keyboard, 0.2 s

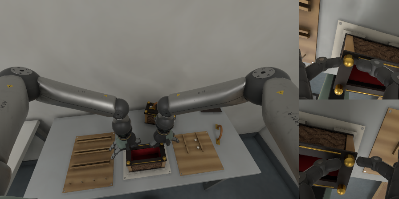R 63 703 307, 0 100 0, 91 0 41, 23, tips 0 -22 128, 23 87 141, 0 19 131, -23 88 140. L -110 704 285, 0 100 0, 95 0 31, 22, tips 0 20 128, 23 -89 140, 0 -19 130, -23 -87 141. Base. Camera 827, 0 75 66, 100 0 0

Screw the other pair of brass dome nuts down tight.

R> q23 x1 thumb 0 1 1 index 0 3 -3 ring 0 4 -4 L> q23 thumb 0 1 1 index 0 -5 -4 ring 0 -6 -5
